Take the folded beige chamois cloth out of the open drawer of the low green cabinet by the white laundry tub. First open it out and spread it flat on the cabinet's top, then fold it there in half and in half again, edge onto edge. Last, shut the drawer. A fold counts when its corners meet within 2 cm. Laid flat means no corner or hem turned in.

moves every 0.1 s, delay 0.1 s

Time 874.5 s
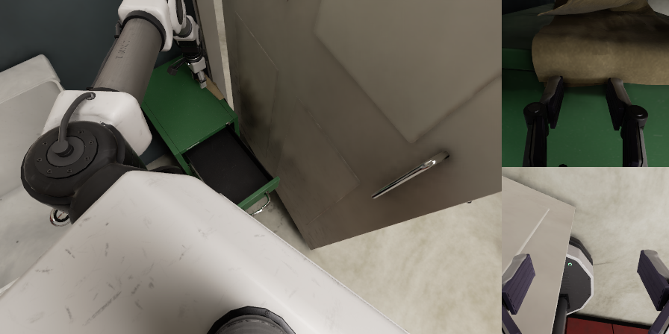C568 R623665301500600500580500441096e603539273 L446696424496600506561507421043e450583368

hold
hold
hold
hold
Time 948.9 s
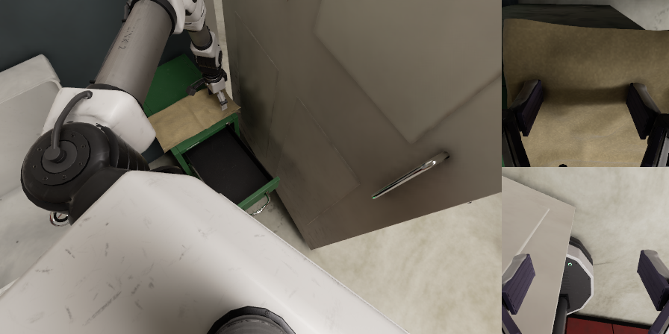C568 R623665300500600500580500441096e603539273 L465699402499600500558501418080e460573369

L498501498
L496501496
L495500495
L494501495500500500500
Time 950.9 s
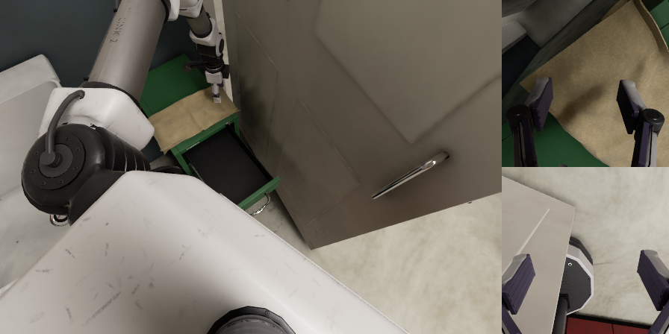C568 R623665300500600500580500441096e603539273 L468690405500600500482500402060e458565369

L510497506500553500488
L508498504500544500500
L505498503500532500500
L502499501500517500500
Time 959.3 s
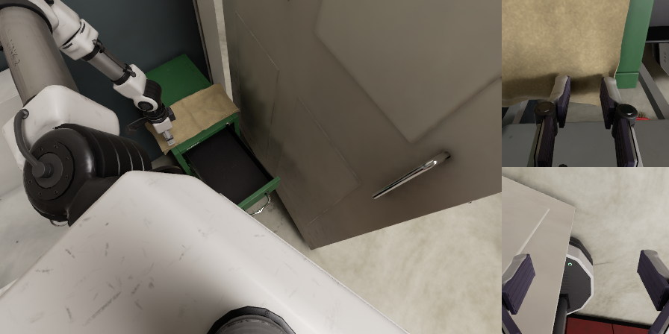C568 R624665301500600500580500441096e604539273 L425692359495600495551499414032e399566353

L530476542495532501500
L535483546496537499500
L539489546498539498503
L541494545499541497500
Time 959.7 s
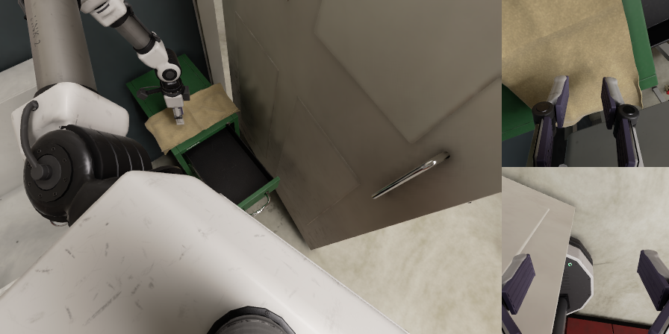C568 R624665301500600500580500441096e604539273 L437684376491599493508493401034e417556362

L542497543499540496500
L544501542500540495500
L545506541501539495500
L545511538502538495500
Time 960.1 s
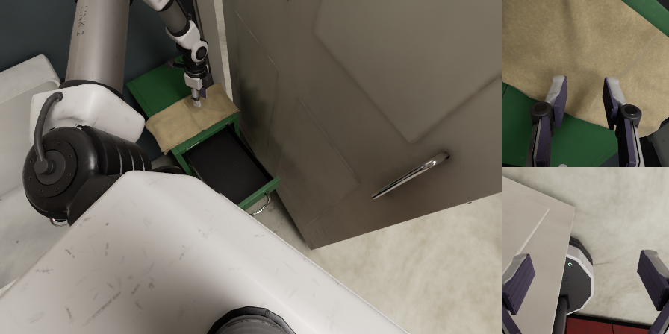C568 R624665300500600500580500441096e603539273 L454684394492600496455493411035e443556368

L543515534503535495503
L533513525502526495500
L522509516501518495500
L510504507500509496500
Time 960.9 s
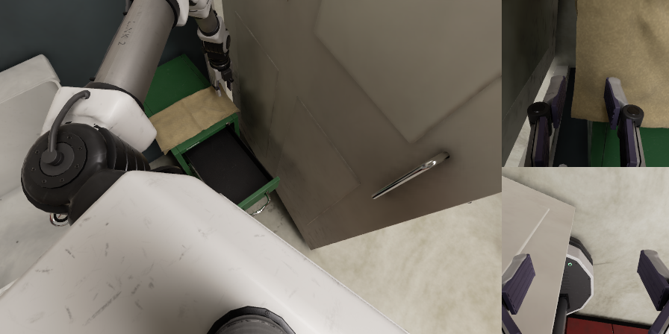C568 R623665300500600500580500441096e603539273 L472690408500600500418500442038e462568368

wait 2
L495499490499500499510
L489498480497500498532
L480498467495500496500
L473499457494500495523
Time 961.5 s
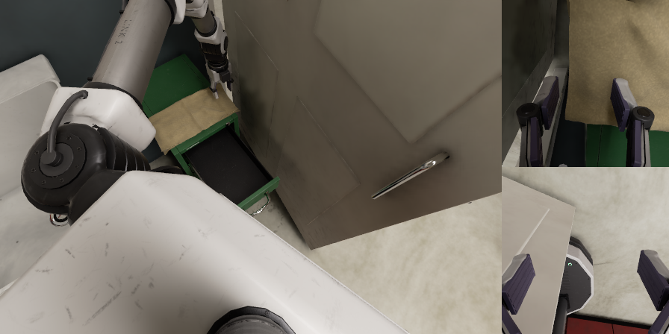C568 R623665300500600500580500441096e603539273 L470690405501600498418500442063e460566368

L468501451493500494500
L468504451492500494511
L469509453493500495500
L472512457494501497500
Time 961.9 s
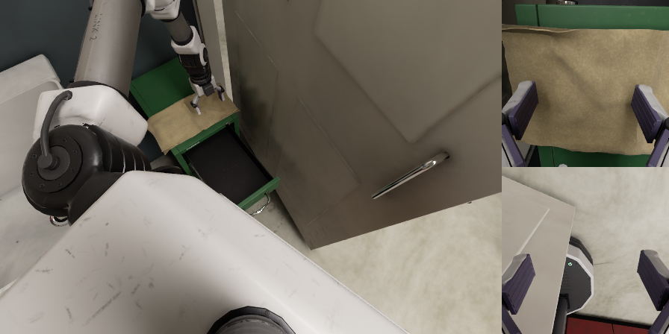C568 R624665300500600500580500441096e603539273 L459691387509599490418502442091e444562369

L480514468496501498500
L488515480
L494513491499500501500
L498508497
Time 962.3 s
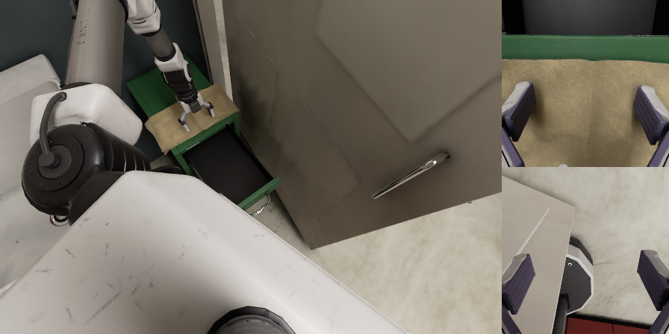C568 R624665301500600500580500441096e604539273 L450697374513598484418502443092e436567368

L500503499
hold
L500499499
hold
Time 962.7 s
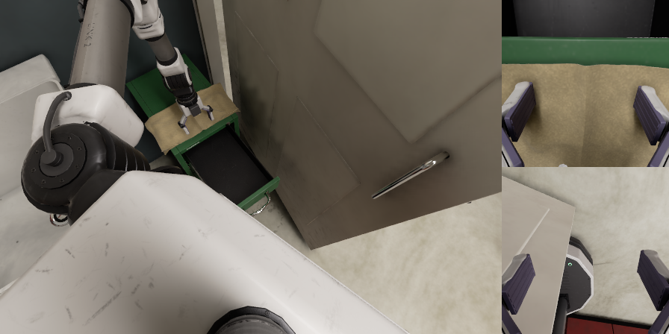C568 R624665301500600500580500441096e604539273 L450699374512598483418500443092e438569368

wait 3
L500500499
hold
hold
L500500500500499500500
L499500502500498499500
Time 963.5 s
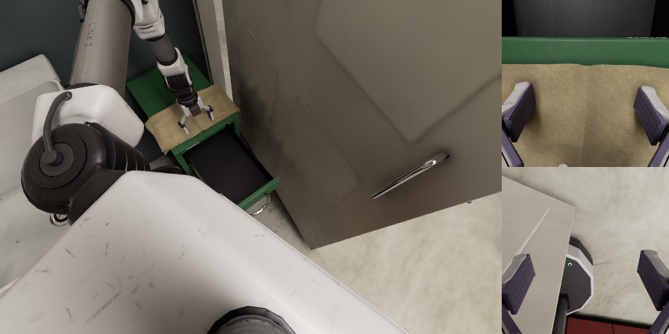C568 R624665301500600500580500441096e603539273 L450699374512598484418500443092e438569368

L498501505500496499500
L497501509500493500500
L497501513500491500500
L497501515500489500500
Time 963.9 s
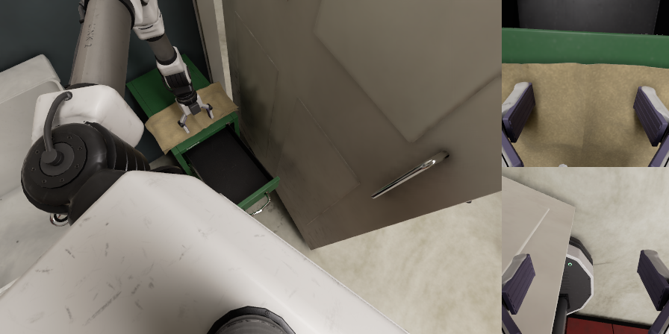C568 R624665301500600500580500441096e603539273 L449700376513598484421500439093e437570369

L497502516500487500500
L496502517501486500500
L496502517501485500500
L497502516500485500500
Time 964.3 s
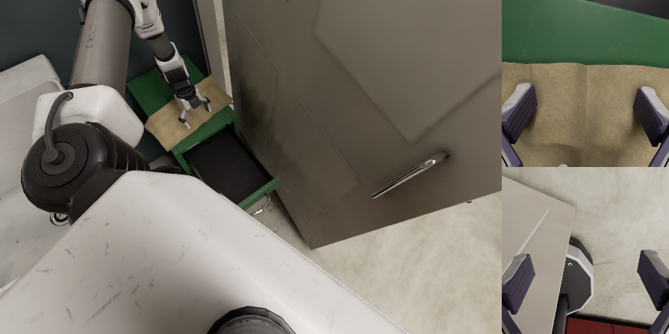C568 R624665301500600500580500441096e603539274 L448700383515598486432500426093e437571369

L498502516500485500500
L498502515501485499500
L497502512501487499500
L497502510501489500500
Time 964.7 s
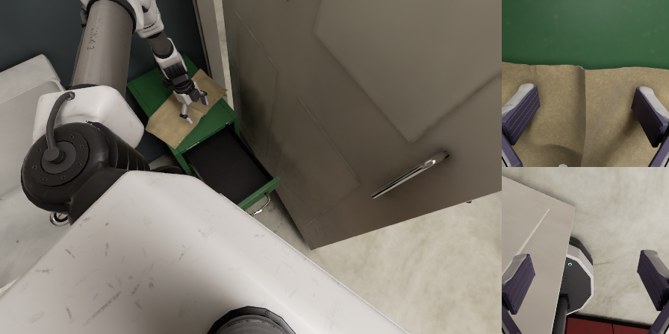C568 R624665301500600500580500441096e603539273 L447700389518598489449500414093e437573368

L498502507501492500500
hold
L499501501501498499509
hold
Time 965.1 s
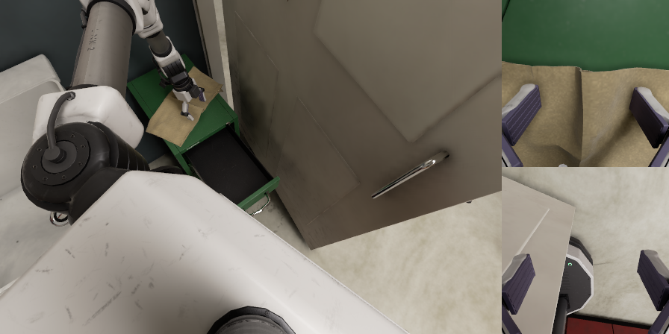C568 R624665301500600500580500441096e603539273 L446700392518598491459500409092e436573368

hold
L500501499
hold
hold
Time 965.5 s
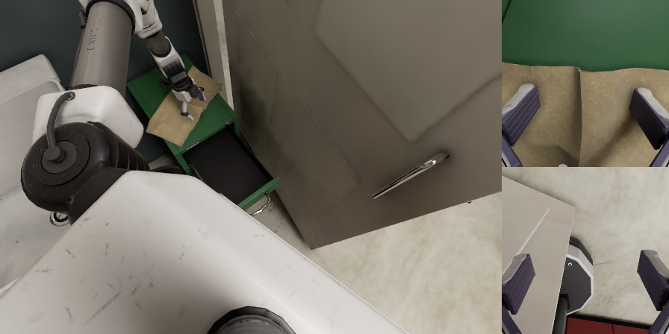C568 R624665301500600500580500441096e603539273 L446700392519598492460500409093e436573368

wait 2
L500496499500501501506
L500490499501501502490
L499486500503503506490
L498485501505505510490
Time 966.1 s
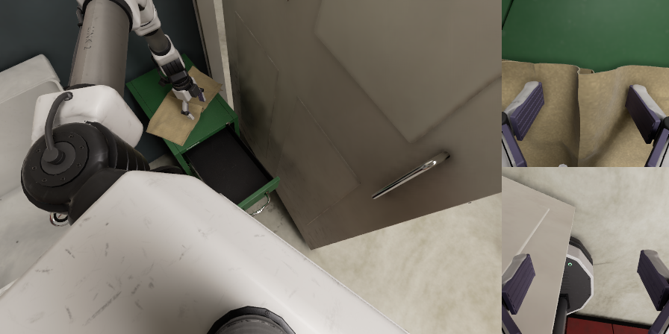C568 R624665300500600500580500441096e603539273 L446698391517598493459500409083e436571368

L499491503505506511484
L500498503504505510500
L500502501
L500501499501501502500
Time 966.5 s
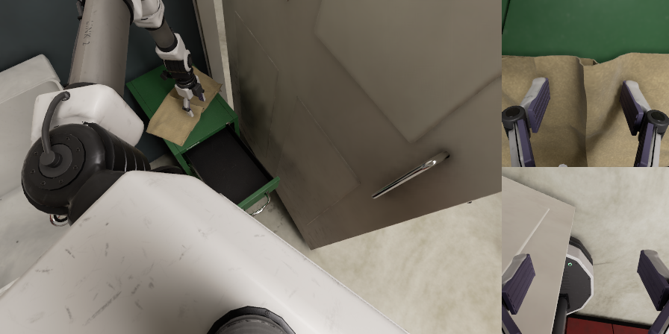C568 R624665300500600500580500441096e603539273 L446696393503600498452500412068e438567368

hold
hold
hold
hold
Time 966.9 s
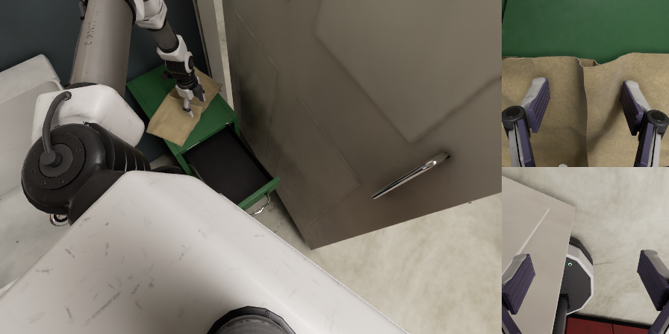C568 R624665300500600500580500441096e604539273 L446696393503600498452500412068e439567368

L500502499501500502500
L499505499502500503500
L500505498
L500503498501500501511
L499503498
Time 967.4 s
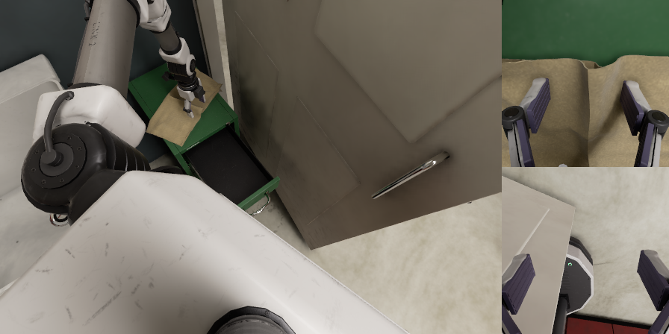C568 R624665301500600500580500441096e603539273 L445698393500600500452500412069e441569369

L499504498500499500519
L500503499
L500502499500499500500
L500500499500497500500
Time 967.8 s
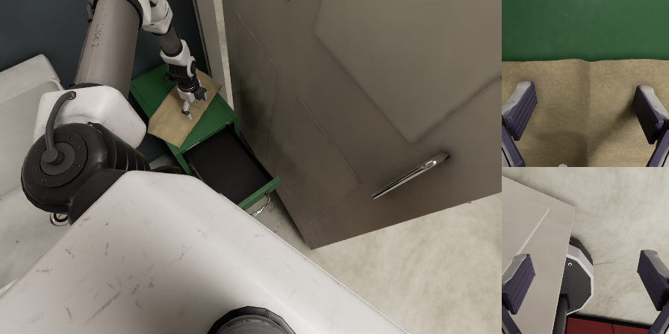C568 R624665300500600500580500441096e603539273 L445700393500600500452500412090e442570369

L499500500500495500500
L498500502500492500500
L497501504500490500500
L496501506500487501500
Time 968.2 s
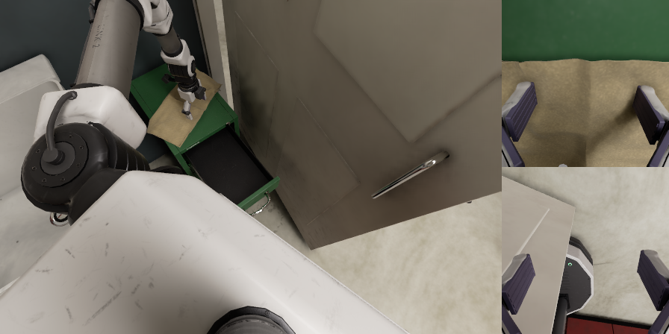C568 R624665301500600500580500441096e603539273 L445700394500600500458500409091e442571369

L496500506500485501500
L495500506500484500500
L495501506500484500500
L494501506500484500500
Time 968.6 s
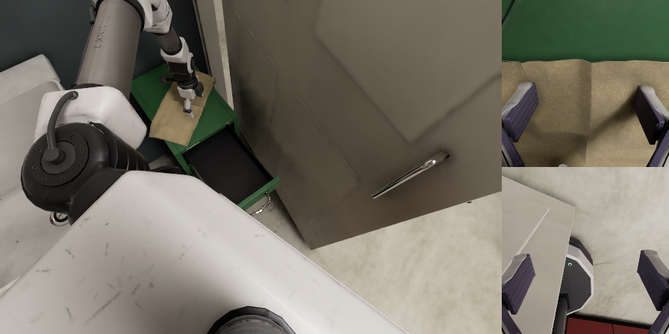C568 R623665301500600500580500441096e603539273 L443700397500600499476499403091e442572369

L494501506501483500500
L492501506501483500500
L492501506501483500500
L491501505500483500500
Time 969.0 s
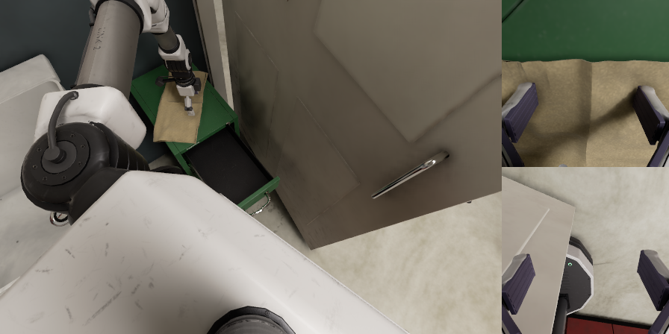C568 R623665301500600500580500441096e603539273 L441700399500600500498500400091e441573369

L491501505500483500500
L491501504501483500500
L491501503501483500500
L490501503501483500500
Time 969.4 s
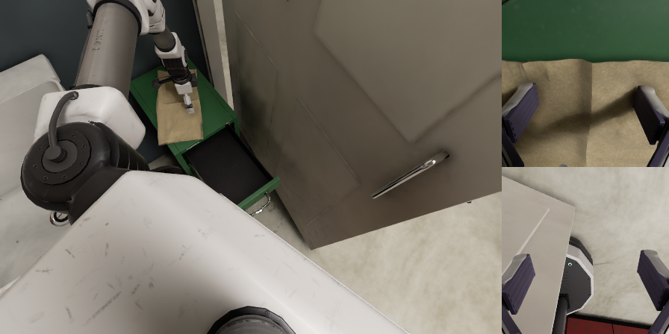C568 R624665301500600500580500441096e603539273 L438700402500600499521499402091e439574369

L490502503500484501500
L490501503500484501500
L491501502501484500500
L491502501501485500500
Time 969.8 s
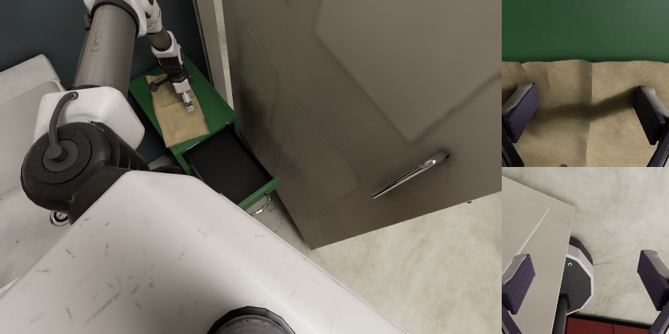C568 R624665301500600500580500441096e603539273 L434700403500600499541499409091e437575368

L491502501501487500500
L492501501500489501500
L493501501500490501500
L495502500501493500500
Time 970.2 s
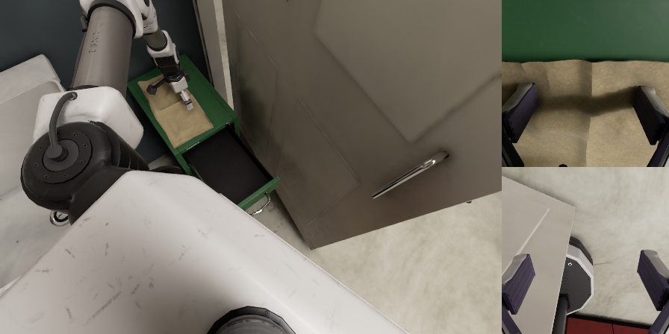C568 R624665301500600500580500441096e603539273 L431700404501600499557499418091e435576368

L496502499501495500500
hold
hold
L499501499
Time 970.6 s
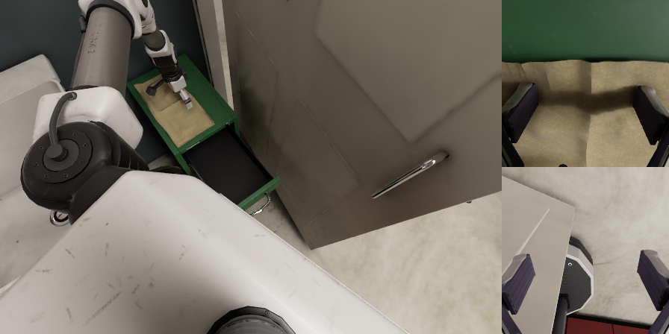C568 R624665301500600500580500441096e603539273 L430700405501600500563499422091e434576368

L499498499501500502500
L499493497501500503496
L499486490501500503500
L500479482501500502490
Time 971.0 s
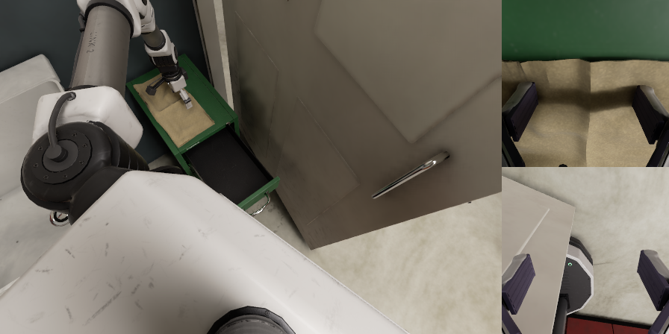C568 R624665301500600500580500441096e603539273 L430699404499600500563501422088e434575367

L501475470500501501493
L503476461498502500489
L505481455497502500500
L508485453497501500470
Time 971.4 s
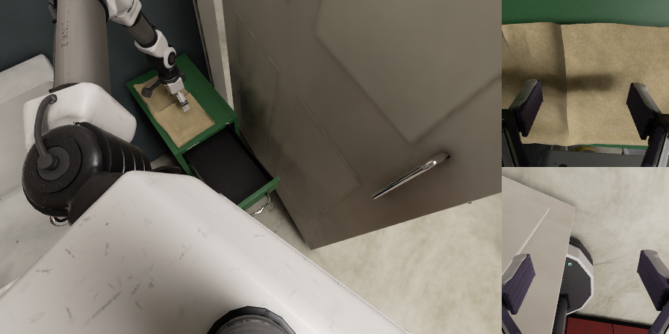C568 R624665300500600500580500441096e604539273 L430691394498600500562502422081e424563365

L513491453
L518496454500501500485
L522501460501501501500
L524504467501500501494
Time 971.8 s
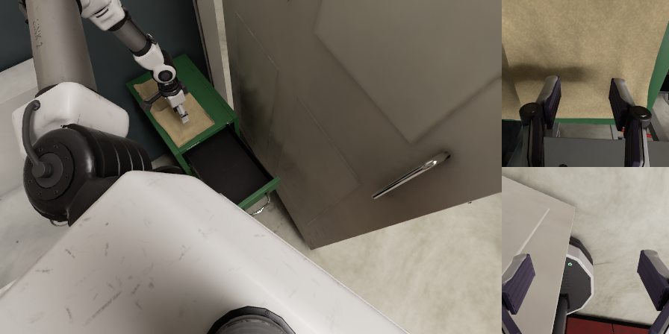C568 R624665301500600500580500441096e604539273 L436688377498600498561500421041e416559362

L521506476502500500500
L515505485504500500500
L508502492
L503500496
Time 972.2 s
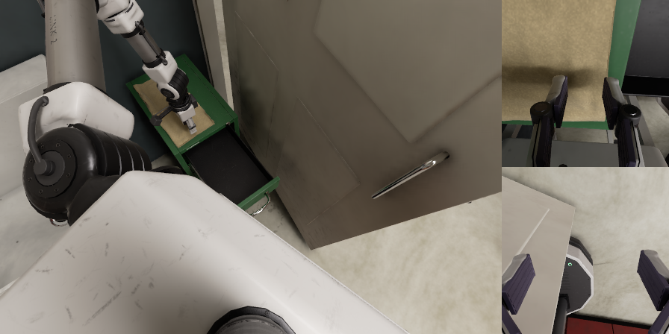C568 R624665301500600500580500441096e603539273 L443690367497600502561504421035e425559365

L501499499500500499500
hold
L500499499
L501502499500499501500
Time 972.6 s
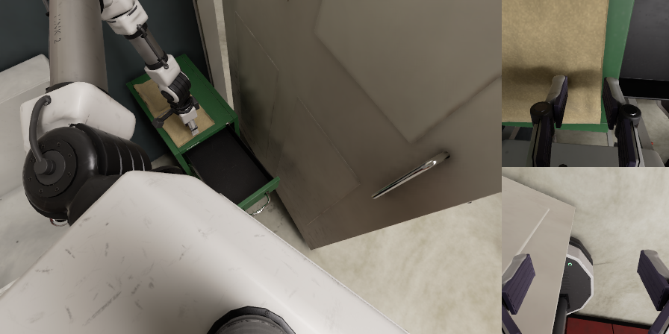C568 R624665301500600500580500441096e604539273 L444690366497600503561504421035e426559365

L505507499500498502500
L507512499500498502497
L507515499499498502497
L505514499499499502500
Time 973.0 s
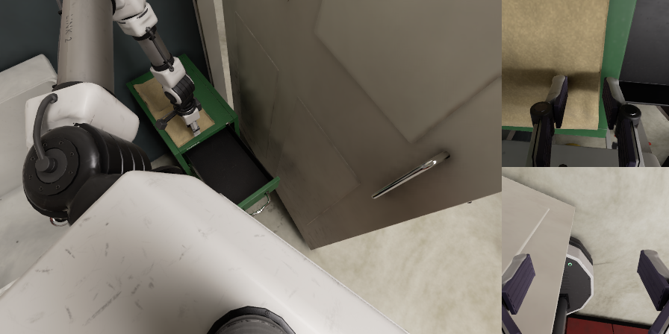C568 R624665301500600500580500441096e604539273 L446693366495600503562505422032e433561367

L502510499
L500505499
hold
hold
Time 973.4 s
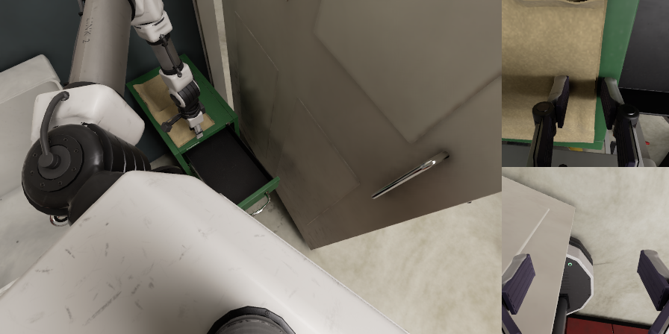C568 R623665301500600500580500441096e603539273 L447697367494600501563505422032e440565369

L499502499
L499502499500500501500
hold
hold
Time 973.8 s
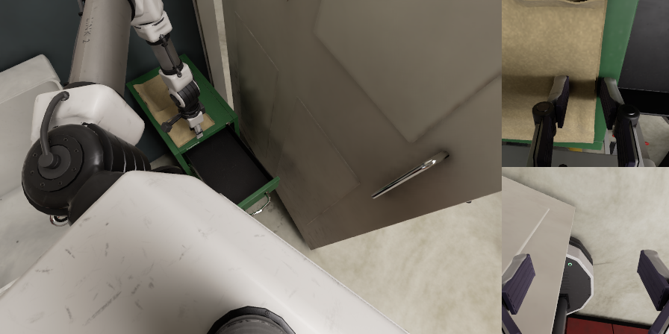C568 R624665301500600500580500441096e603539273 L447697367494600501563505422032e440565369

hold
L499501499502500500500
L499501500505500499500
L499500500
L499500500502500500494
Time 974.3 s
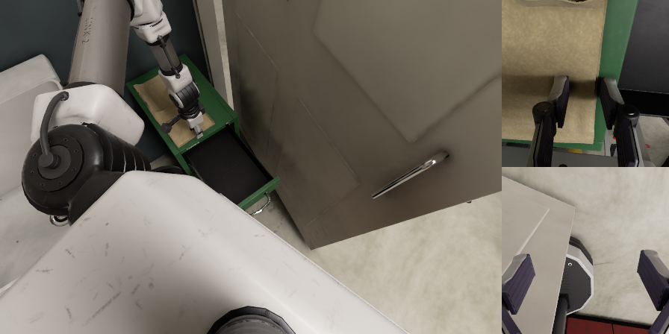C568 R624665301500600500580500441096e603539273 L447697367495600504563506423032e439565369

L499500500
L498500501500500500488
L496500503
L496500503499500500492
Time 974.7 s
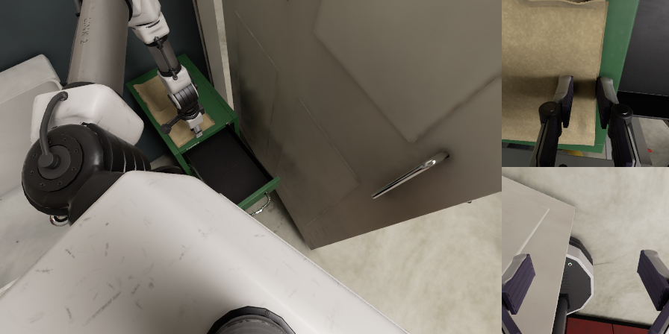C568 R624665301500600500580500441096e603539273 L447697367496600505563507423020e438565368

L496499503498500498500
L497499503496500497494
L497500503497500498494
L498500502499500499500
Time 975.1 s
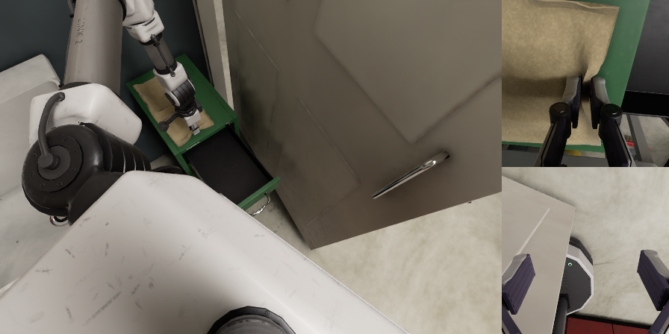C568 R624665301500600500580500441096e603539273 L446697368498600502563503422006e435564368

L498500501
hold
L499500500
hold
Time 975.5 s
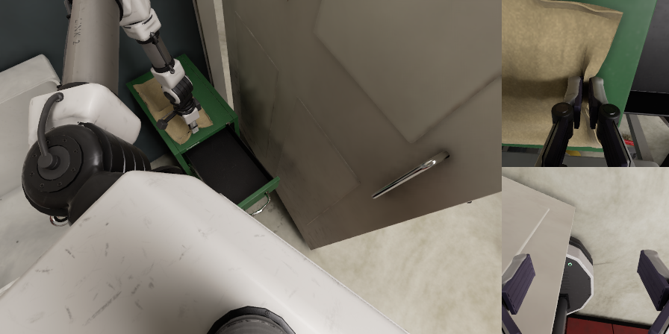C568 R624665301500600500580500441096e603539273 L445697369499600501563501422006e433565368

hold
hold
L498492501500500501500
L496483504
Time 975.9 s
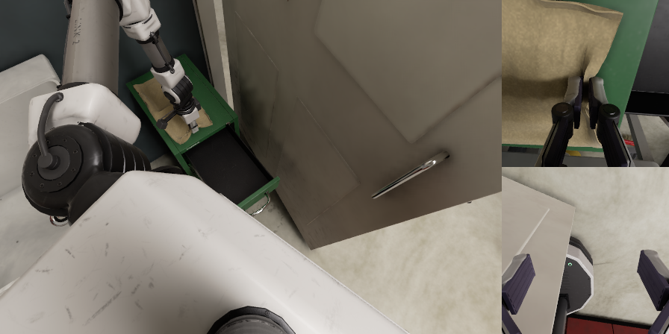C568 R624665301500600500580500441096e603539273 L445697370499600501563502422006e433565368

L494470506499501502500
L493463507498501503500
L494466506496501503500
L496475504496501502500
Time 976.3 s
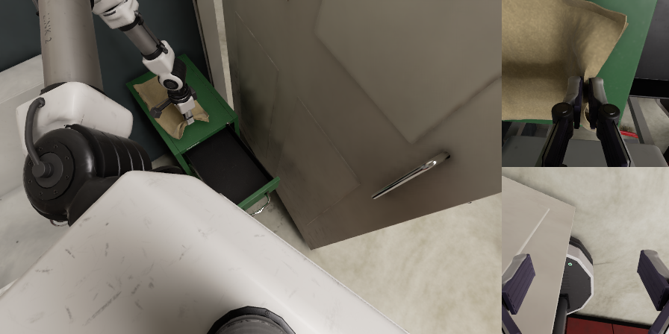C568 R624665300500600500580500441096e604539273 L442685373496600499562502422006e423557364

L498485502497501502500
hold
hold
hold
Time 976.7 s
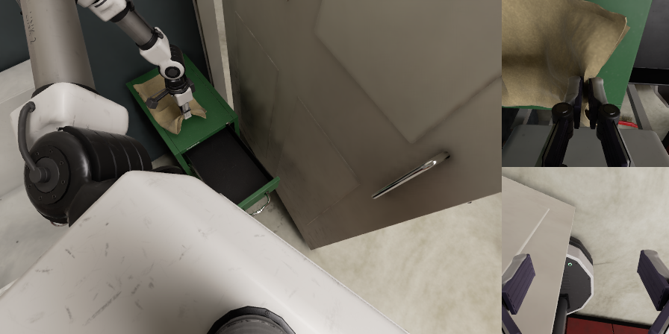C568 R624665301500600500580500441096e604539273 L442680374494600496562500421006e418553362

hold
L497494502
L493488507499500501500
L488480514498500502500
L484474520498501504500
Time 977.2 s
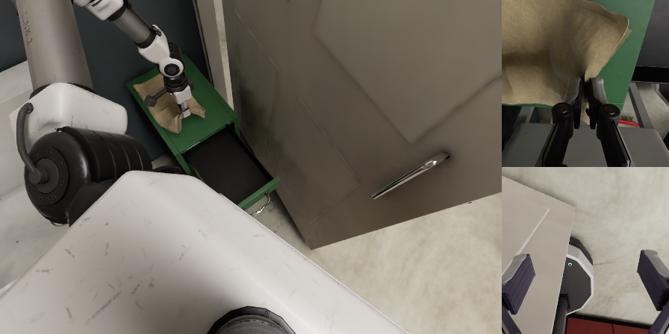C568 R624665301500600500580500441096e604539273 L440678375494600495562500421006e415552360

L480471525498502504500
L477472528498502504500
L474477531499501503500
L473482534500501503500
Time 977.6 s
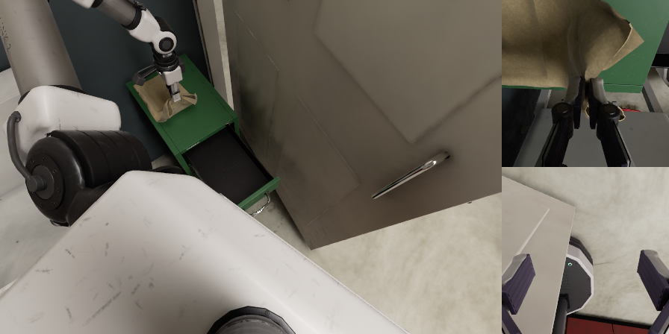C568 R624665301500600500580500441096e604539273 L433668385489599492560500420006e407550356

L471490535502501503500
L472497535503502502500
L472507533504502501500
L472515533505502500500
